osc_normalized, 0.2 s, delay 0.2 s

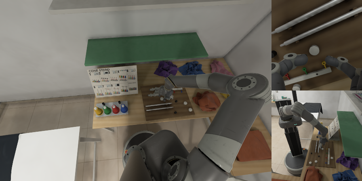R 379 402 67, -1 0 -100, -64 77 0, 38, tips 0 -32 158, 30 123 158, 0 29 160, -30 125 157. Base. Head 59 64. Camera -27 210 976, 23 37 -90, 86 -52 0

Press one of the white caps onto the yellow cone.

[0.000, 0.000, 0.000, 0.000, 0.000, 0.000, 0.50, 0.000, 0.000, 0.000, 0.000, 0.000, 0.000, 0.000, 0.000, 0.000, 0.000, 0.000, 0.000, 0.000, 0.000, 0.000, 0.000, 0.000]
